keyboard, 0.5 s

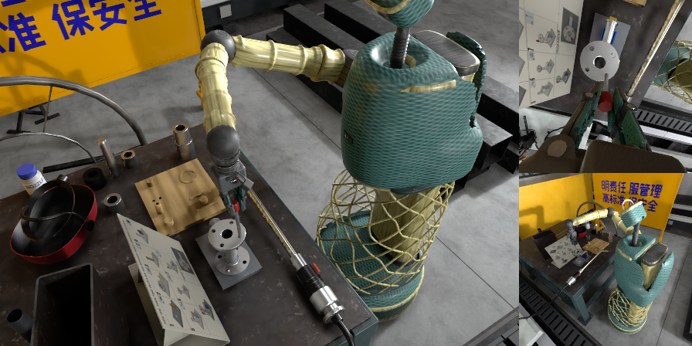R -126 898 779, 2 100 -1, 87 -1 49, 22. Base. Camera 1226, -4 71 71, 100 6 0

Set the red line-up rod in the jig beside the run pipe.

> d1 f86 x22
